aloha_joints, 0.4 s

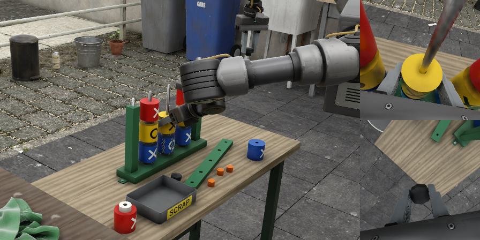R joints 133 31 -125 123 -61 25 -134, 445 -233 328, 0 0 -100, 75 66 0, 29. L joints 80 31 -111 111 -19 -59 -62, 611 115 143, 78 -23 -58, -28 -96 0, 57. Torso joints 730. Base. Camera 56 1536 783, 31 -87 -38, -93 -36 6
[1.395, 0.546, -1.945, 1.935, -0.324, -1.028, -1.090, 0.52, 2.329, 0.535, -2.183, 2.153, -1.071, 0.435, -2.340, 0.27, 0.730, 0.000, 0.000, 0.000]

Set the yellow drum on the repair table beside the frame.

[1.507, 0.544, -1.823, 2.021, -0.718, -1.002, -0.779, 0.41, 2.330, 0.536, -2.184, 2.154, -1.071, 0.435, -2.340, 0.17, 0.730, 0.000, 0.000, 0.000]
